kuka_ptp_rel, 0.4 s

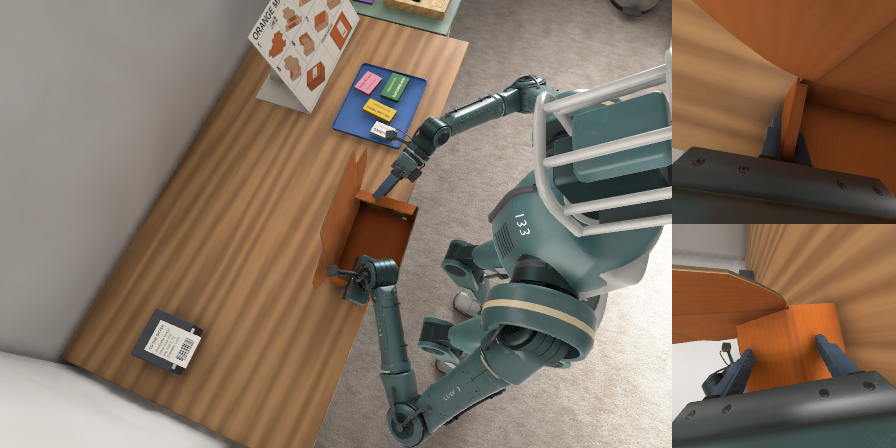R joints 21 47 -42 122 68 -38 57, 421 -56 100, 40 81 -43, 3 -48 -88, 85. L joints 30 43 -50 124 31 -93 59, 424 182 26, 41 1 -91, 3 -100 0, 9. Torso joints 374. Base. Camera 266 474 1171, 20 -35 -91, -93 -37 -6

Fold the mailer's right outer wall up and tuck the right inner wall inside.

R: PTP_REL {A1 13.10, A2 -9.98, A3 -9.65, A4 2.03, A5 -20.73, A6 -30.69, A7 12.20}
R: GRIP(71.1)
L: GRIP(7.7)
